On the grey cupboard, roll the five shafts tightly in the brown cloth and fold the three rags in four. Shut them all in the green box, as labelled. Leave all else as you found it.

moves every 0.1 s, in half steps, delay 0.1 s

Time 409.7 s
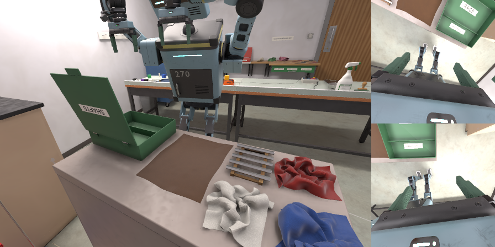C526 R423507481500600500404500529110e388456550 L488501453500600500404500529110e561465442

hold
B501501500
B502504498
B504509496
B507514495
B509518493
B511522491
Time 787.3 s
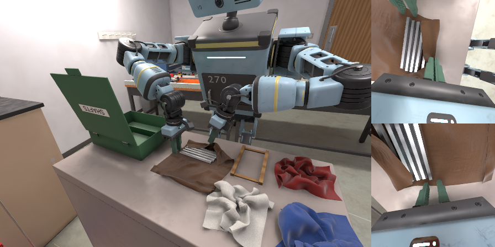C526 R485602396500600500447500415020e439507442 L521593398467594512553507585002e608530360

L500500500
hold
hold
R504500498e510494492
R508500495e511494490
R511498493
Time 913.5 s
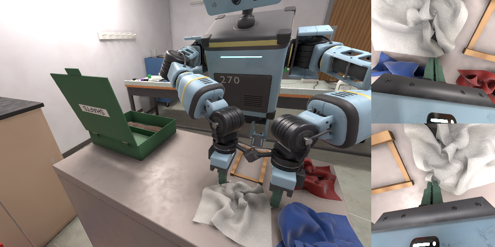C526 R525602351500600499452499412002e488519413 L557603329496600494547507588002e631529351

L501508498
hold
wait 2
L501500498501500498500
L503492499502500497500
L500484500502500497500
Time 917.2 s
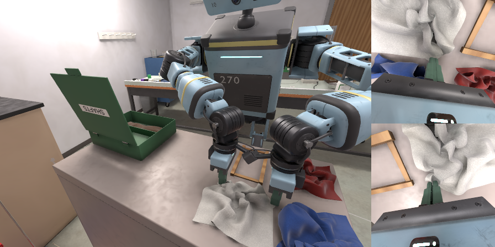C526 R525602351500600499452499412002e488519413 L558603331500600500548500588000e630529351

L511504509
L511504509
L511504509
L511504509
L512504510
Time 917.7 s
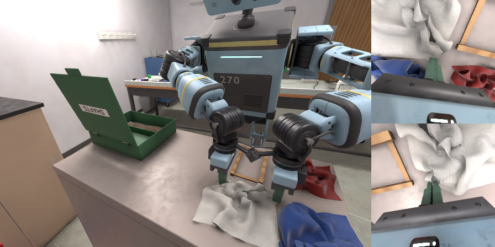C526 R525602351500600499452499412002e488519413 L561603333500600500548500588000e633529352

L512504510
L510504511
L510504511
L511504509
L512504510
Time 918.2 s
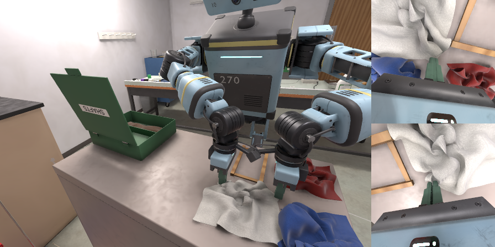C526 R525602351500600499452499412002e488519413 L563603336500600500548500588000e636529352

L511504509
L511504509
L508504505
hold
hold
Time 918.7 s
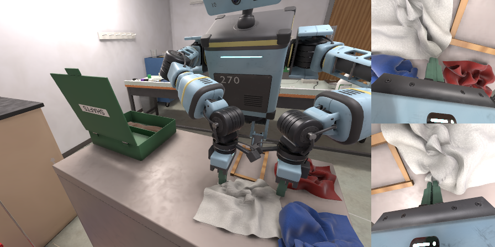C526 R525602351500600499452499412002e488519413 L565603338500600500548500588000e638529352

L502504501
hold
L502498501
L503490499
L501486498
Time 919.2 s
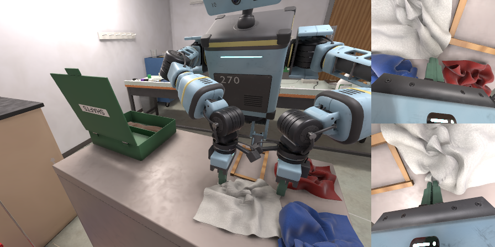C526 R525602351500600500452499412002e488519413 L565602338500600500548500588000e638529352

L498484499500500500512
L498484496
L496484491500500500519
L495484490
L494484491500500500513
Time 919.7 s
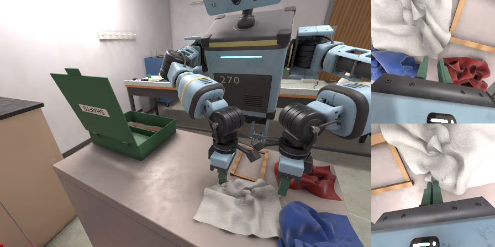C526 R525602351500600500452499412002e488519413 L565597337500600500548500588024e638527352

L495484490
L495486490
L497492493
hold
L500500500
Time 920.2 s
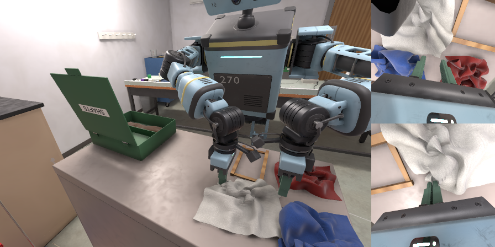C526 R525602351500600500452499412002e488519413 L564594335500600500548500588037e637526352

hold
R500506500 L500498500502500501507
R502494497 L504484500505500508500
R504482493 L511468502506500513513
R505472492 L512462503507500516500
R504468493 L513462506508500517503
R505454489499498502500 L511468505512500519500
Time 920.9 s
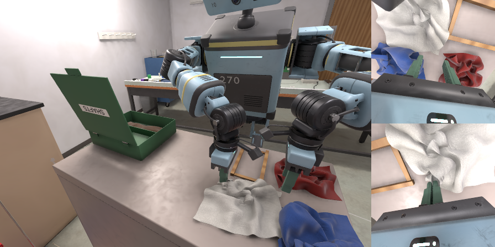C526 R525598350500600500452500412002e489517413 L566587335490599505548501588053e646524353

R508440484496498502500 L508476505513500520504
R509434482493500503500e508458498 L509478508514500523500
R509432482493500503500e510456499 L510478511514500523503
R508432484493500503500e512460500 L509478508512500522500e538498515
R505434484492500505500 L507480507512500522500e535496515
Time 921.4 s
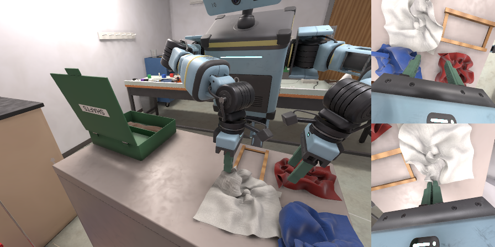C526 R528581345497600495453495412002e491506413 L568580338470594516548500588060e657524357

R498436496492500505500 L502488508512500522500
R494438510493500503500 L498496511511500521500
R489438514493500503500 L495496508511500521500
R489440514495500504500 L495496508512500519500
R489438514495500504500e486450519 L496498510512500519500
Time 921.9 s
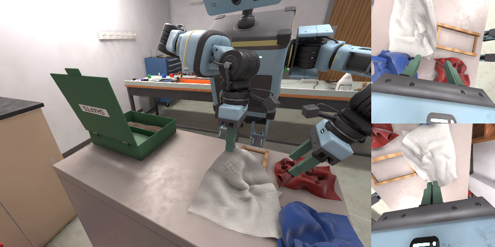C526 R526563346494599488453487413002e487495416 L568577340452584526548500588060e663526361

R489438514493500503500 L495498508511500521500
R489438514493500503500 L495498508511500521500
R488440519493500503500 L495498508512500519500
R484450525495500504500 L492500509509500513500
R477460533 L486502510505500508500
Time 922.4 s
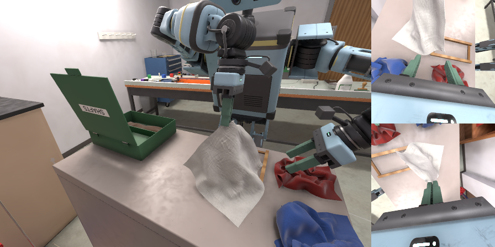C526 R523546351490598482454479414002e481483422 L567577342438571534547500588060e666530363

R474464538499500502500e467466534 L482502510
R474464541497500501500 L482502510502500504500
R475464539 L485502509502500504500
R475464539499500502500 L486504508502500504500
R475464539 L485502509502500504500
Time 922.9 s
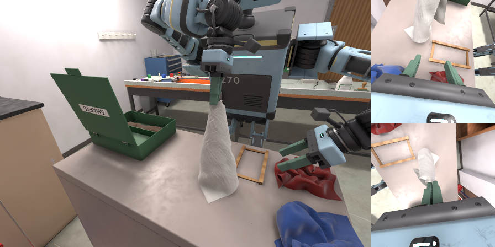C526 R516536362489597480454477414002e472475432 L563577345435567535548500588060e665532363

R475464539497500501500 L485502509502500504500
R474464538e474474541 L485502509502500504500
R476466534499500502500e478476538 L485502509502500504500
R486480522 L490502505
hold
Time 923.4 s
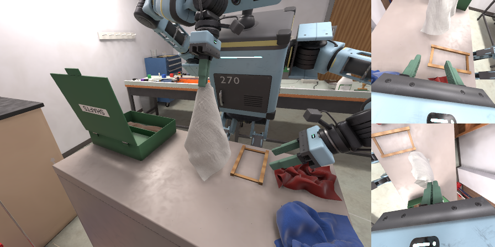C526 R510526372488597478454475415002e465470441 L558578347433564537548500588060e663533362

R500500500
hold
hold
hold
hold
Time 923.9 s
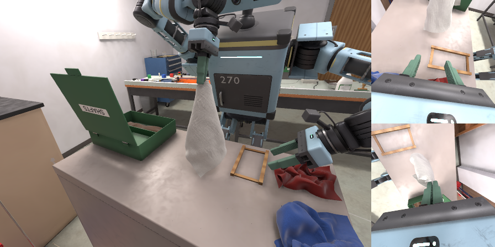C526 R510526372488597478454475415002e465470441 L558578347433564537548500588060e663533362

hold
hold
hold
hold
hold
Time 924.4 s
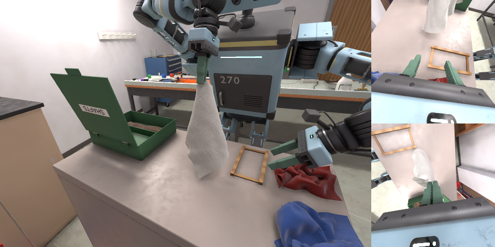C526 R510526372488597478454475415002e465470441 L558578347433564537548500588060e663533362

hold
hold
hold
hold
hold
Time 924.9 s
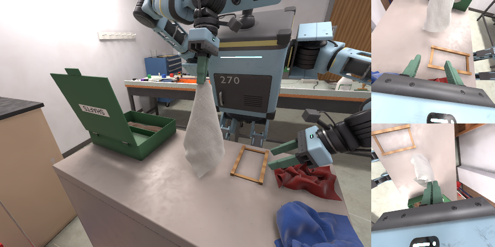C526 R510526372488597478454475415002e465470441 L558578347433564537548500588060e663533362

hold
hold
hold
hold
hold
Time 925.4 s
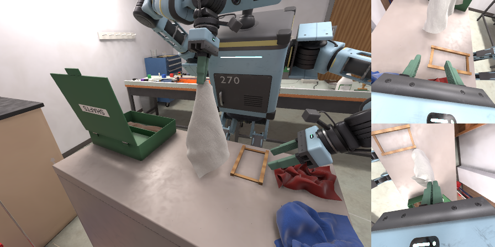C526 R510526372488597478454475415002e465470441 L558578347433564537548500588060e663533362

hold
hold
hold
hold
hold
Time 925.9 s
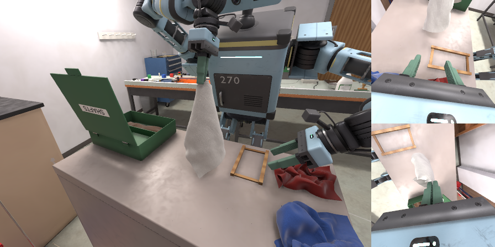C526 R510526372488597478454475415002e465470441 L558578347433564537548500588060e663533362

hold
hold
hold
hold
hold
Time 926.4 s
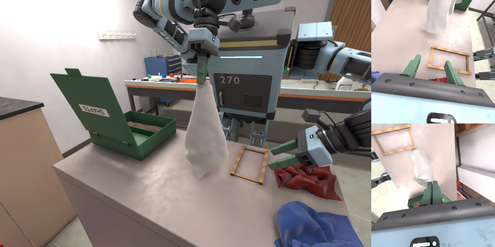C526 R510526372488597478454475415002e465470441 L558578347433564537548500588060e663533362

hold
hold
hold
hold
hold
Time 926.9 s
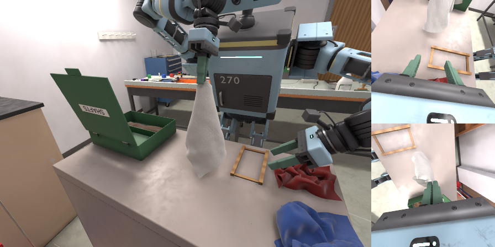C526 R510526372488597478454475415002e465470441 L558578347433564537548500588060e663533362

hold
hold
hold
hold
hold
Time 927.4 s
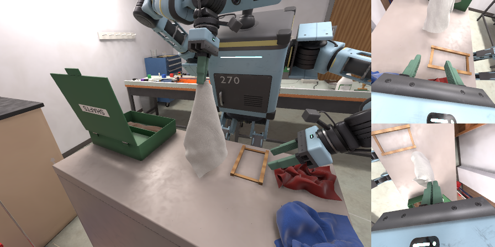C526 R510526372488597478454475415002e465470441 L558578347433564537548500588060e663533362

hold
hold
hold
hold
hold
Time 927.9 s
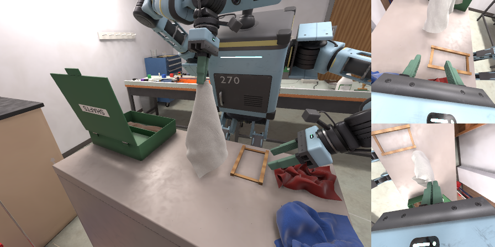C526 R510526372488597478454475415002e465470441 L558578347433564537548500588060e663533362

hold
hold
hold
hold
R500498500498506499500 L496498502
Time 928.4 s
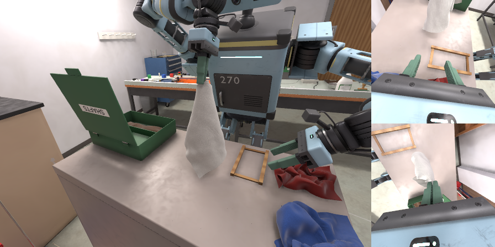C526 R510526372488597478454475415002e465470441 L558578347433564537548500588060e663533362

R500496500497510498500 L492498502
R497496501498512496500 L487496501
R497496501499512497500 L487496501
R497496501499510497500 L489496502
R499496502498510499500 L489498502500500500497e493494496
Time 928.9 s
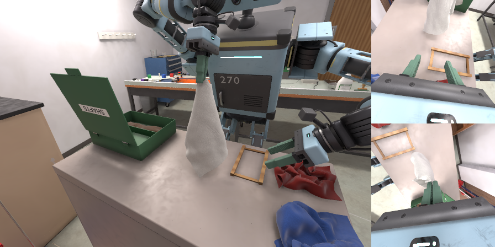C526 R509525372488597478446475420002e465469442 L556577348433564537548500588060e661533361

R499496502497512498500 L489496502
R500496500498512496500 L489496502
R499498502499510497500 L489498502
R499496502499510497500 L487496501
R499496502499512497500 L489496502
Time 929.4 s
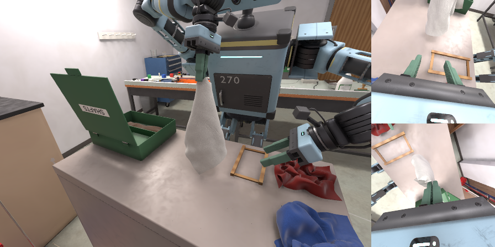C526 R509524372488597477438475426002e465468443 L553576348433564537548500588057e659533360

R497496501498512496500 L489496502
R498496499497510498500 L489496502
R500496500498510499500 L489496502
R499496502499512497500 L489498502
R499496502498514496500 L489498502
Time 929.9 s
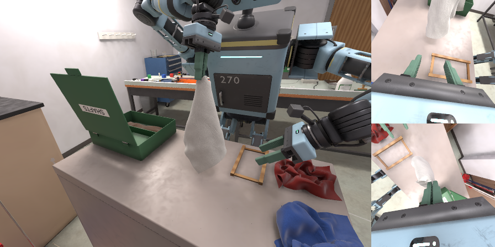C526 R509523373488597477430475433002e465468443 L550575349433564537548500588057e657533359

R497498501496520495500 L492498502
R497500501497530493500e495510497 L493498503
R497500501498534492500 L493498503
R497500501496534491500 L494500501
R496498502495534492500 L494498501
